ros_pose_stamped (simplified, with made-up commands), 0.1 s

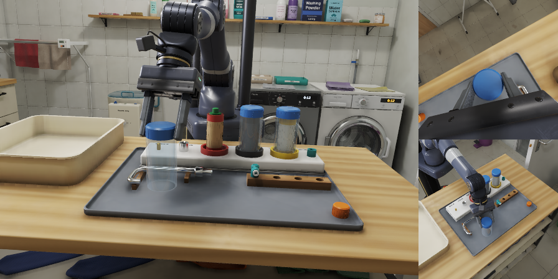R 754 -281 152, 40 -22 -89, -48 -88 0, 57. Camera 1370 -334 318, -93 22 -28, 22 98 3
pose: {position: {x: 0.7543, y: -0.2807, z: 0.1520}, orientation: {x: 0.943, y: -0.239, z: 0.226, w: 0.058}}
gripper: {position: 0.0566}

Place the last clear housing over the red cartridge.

pose: {position: {x: 0.7282, y: -0.2603, z: 0.1897}, orientation: {x: 0.966, y: -0.147, z: 0.210, w: 0.038}}
gripper: {position: 0.0470}
